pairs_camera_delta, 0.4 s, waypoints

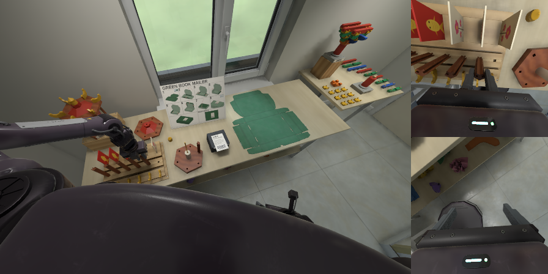R 293 313 607, 7 21 98, 97 19 -11, 110. L -344 110 740, 0 52 85, 95 -26 16, 24. Base. Camera 820, 0 -52 -85

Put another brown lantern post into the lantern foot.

R: position x=+0 y=+0 z=+0 | L: position x=+3 y=-15 z=-27 rotation rx=+0.2 ry=-0.1 rz=-0.2 grip=-24 | base forward=+0 left=+0 turn_left=+0.0
